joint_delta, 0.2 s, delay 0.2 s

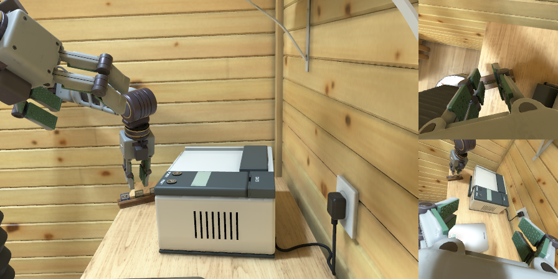R joints 51 45 -31 137 -105 78 0, 452 -36 344, 41 68 -61, 91 -36 22, 112. L joints 38 80 -49 124 70 -105 -22, 396 426 70, -15 30 -94, 89 45 0, 27. Torso joints 355. Camera 625 -514 414, -2 97 -25, 100 1 -4

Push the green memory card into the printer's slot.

L488495491495485514502500
